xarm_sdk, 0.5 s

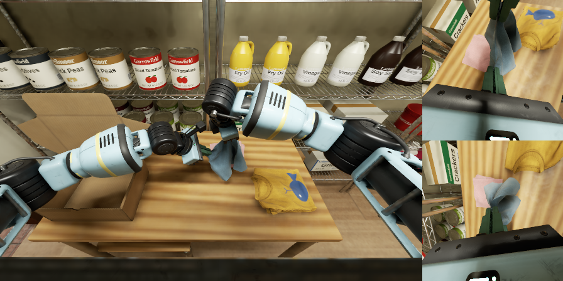R 525 -60 1055, 37 -20 -91, -91 -25 -32, 2. L 513 14 987, 41 -57 -72, -91 -25 -32, 2. Base. Head 0 44. Camera 106 0 1438, 72 0 -69, 0 -100 0
right.set_servo_cartesian([524.6, -60.3, 1054.8, -160.8, -16.0, -79.9])
right.set_gripper_position(18)
left.set_servo_cartesian([512.5, 14.4, 986.8, -156.0, -38.3, -89.9])
left.set_gripper_position(15)
base.move(0.0, 0.0, 0.0)
head.move(0.1, 44.0)

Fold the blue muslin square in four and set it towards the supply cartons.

right.set_servo_cartesian([520.2, -72.3, 1033.4, -164.2, -2.9, -70.5])
right.set_gripper_position(33)
left.set_servo_cartesian([490.5, 17.6, 993.3, -161.5, -26.0, -78.6])
left.set_gripper_position(21)
head.move(0.1, 43.9)
